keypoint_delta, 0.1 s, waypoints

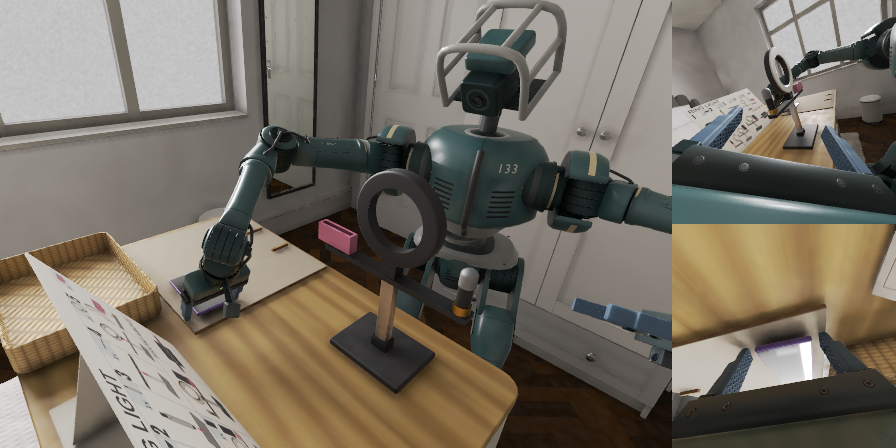R -234 510 621, -31 88 35, -74 0 -67, 93. L 377 330 415, -92 -9 38, 28 53 80, 110. Base. Camera 1334, 2 45 89, 100 -4 0

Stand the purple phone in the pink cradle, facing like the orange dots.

R500500501499501499500499498 L500500500500500500500500500 B500501500
